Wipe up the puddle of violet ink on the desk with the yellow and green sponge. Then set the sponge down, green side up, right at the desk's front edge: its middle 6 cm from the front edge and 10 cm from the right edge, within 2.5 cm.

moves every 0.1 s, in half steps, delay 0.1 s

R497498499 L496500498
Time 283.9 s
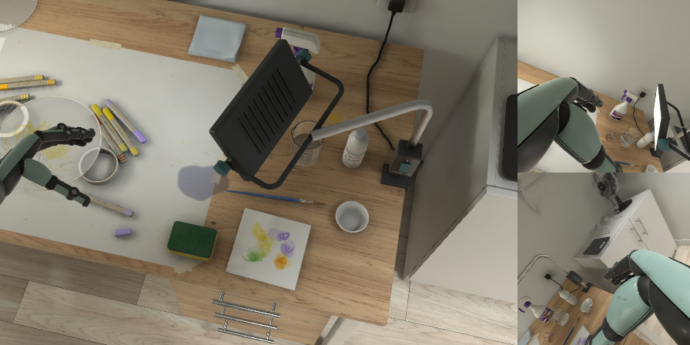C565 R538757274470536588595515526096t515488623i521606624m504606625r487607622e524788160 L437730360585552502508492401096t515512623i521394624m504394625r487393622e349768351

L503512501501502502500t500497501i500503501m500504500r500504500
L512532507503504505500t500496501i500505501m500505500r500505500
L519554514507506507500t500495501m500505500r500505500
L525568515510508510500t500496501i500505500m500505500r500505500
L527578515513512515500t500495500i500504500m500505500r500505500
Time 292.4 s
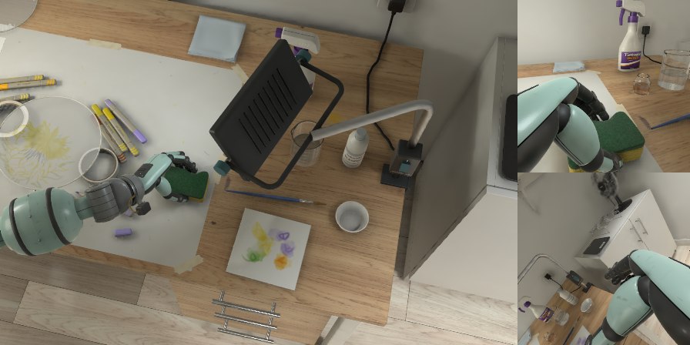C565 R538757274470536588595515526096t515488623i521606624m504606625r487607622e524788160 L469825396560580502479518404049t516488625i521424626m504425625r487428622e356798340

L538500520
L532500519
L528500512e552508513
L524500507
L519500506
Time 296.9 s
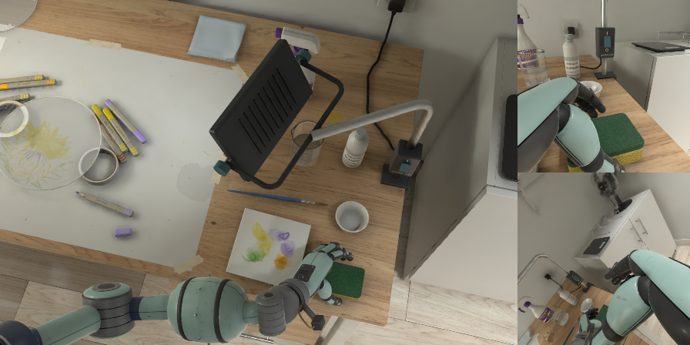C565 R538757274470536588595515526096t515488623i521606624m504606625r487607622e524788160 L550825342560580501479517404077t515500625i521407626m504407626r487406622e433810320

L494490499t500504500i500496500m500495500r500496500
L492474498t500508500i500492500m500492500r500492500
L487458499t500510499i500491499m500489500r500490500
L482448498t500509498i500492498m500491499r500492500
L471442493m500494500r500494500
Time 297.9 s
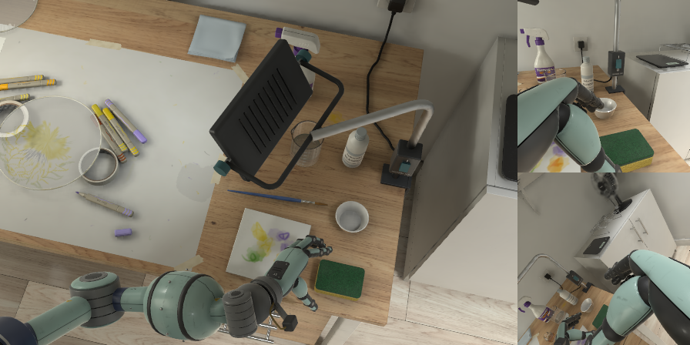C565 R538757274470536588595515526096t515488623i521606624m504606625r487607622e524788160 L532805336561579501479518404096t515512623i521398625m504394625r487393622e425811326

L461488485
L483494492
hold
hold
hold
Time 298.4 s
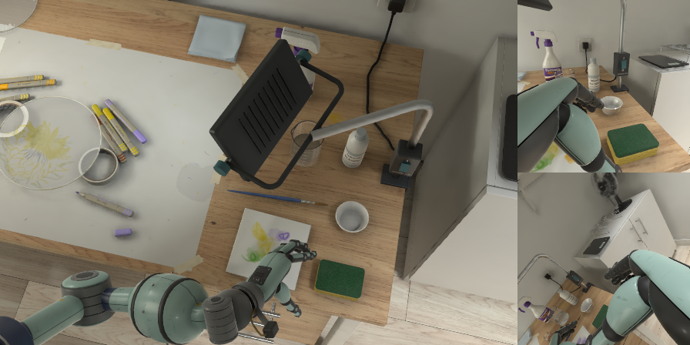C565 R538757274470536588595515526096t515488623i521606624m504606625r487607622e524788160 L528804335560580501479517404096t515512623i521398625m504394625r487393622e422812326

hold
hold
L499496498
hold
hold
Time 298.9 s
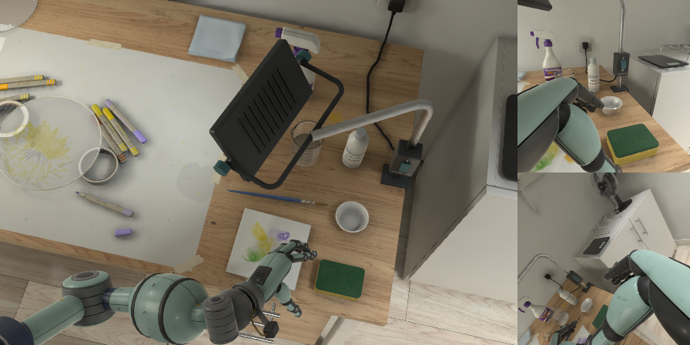C565 R538757274470536588595515526096t515488623i521606624m504606625r487607622e524788160 L528804334560580501479517404096t515512623i521398625m504394625r487393622e422811326

hold
hold
hold
hold
hold
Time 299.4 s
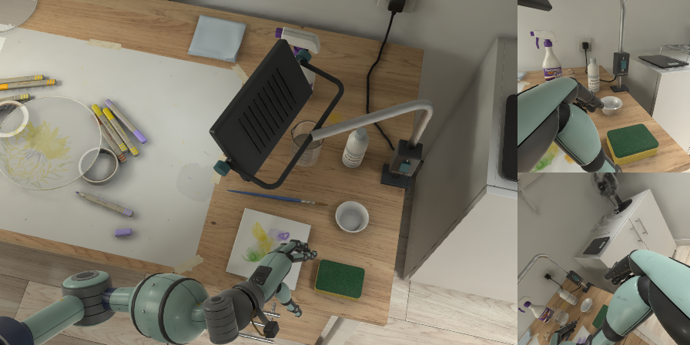C565 R538757274470536588595515526096t515488623i521606624m504606625r487607622e524788160 L528804334560580501479517404096t515512623i521398625m504394625r487393622e422811326

hold
hold
hold
hold
hold
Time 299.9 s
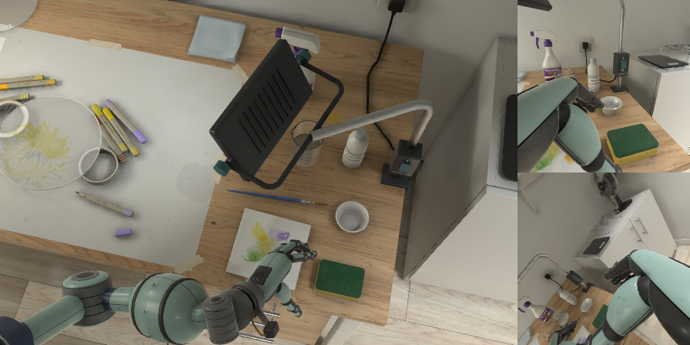C565 R538757274470536588595515526096t515488623i521606624m504606625r487607622e524788160 L528804334560580501479517404096t515512623i521398625m504394625r487393622e422811326

hold
hold
hold
hold
hold
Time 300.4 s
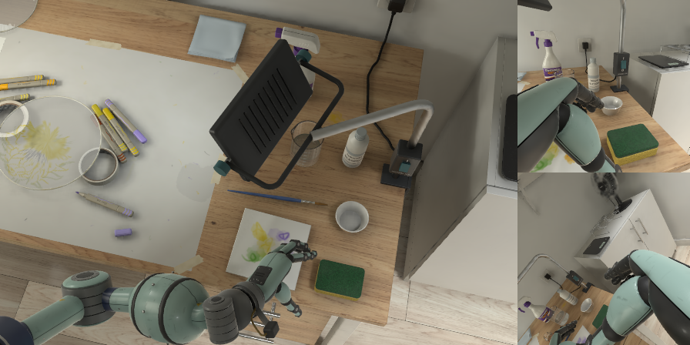C565 R538757274470536588595515526096t515488623i521606624m504606625r487607622e524788160 L528804334560580501479517404096t515512623i521398625m504394625r487393622e422811326

hold
hold
hold
hold
hold
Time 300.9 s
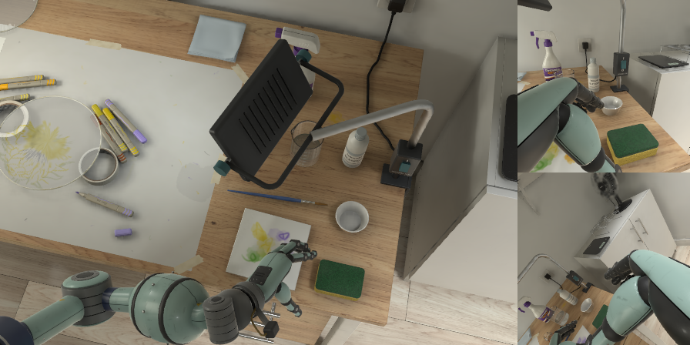C565 R538757274470536588595515526096t515488623i521606624m504606625r487607622e524788160 L528804334560580501479517404096t515512623i521398625m504394625r487393622e422811326

done
